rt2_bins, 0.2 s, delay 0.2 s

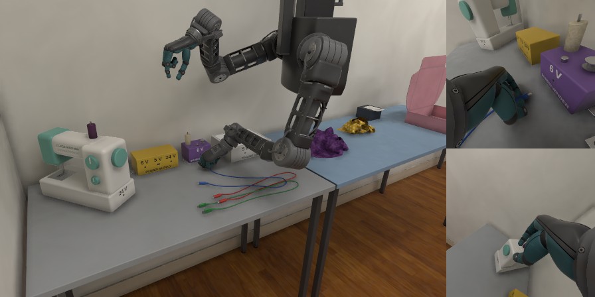R 519 146 1260, 22 13 -97, 84 48 25, 10, tips 15 29 125, 15 65 125, 6 44 75, -10 41 66. L 401 -55 803, 16 -34 -93, -91 -42 0, 1, tips 18 -35 106, 19 -56 108, 7 -45 63, -11 -43 55. Base. Camera 457 1187 1443, -9 -91 -40, -100 10 1

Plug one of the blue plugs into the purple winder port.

0 128 128 128 128 128 128 228 128 128 128 128 128 128 128 128 128 128 128 128 128 128 128 128 128 128 220 127 130 128 127 123 127 128 130 134 128 129 132 128 128 128
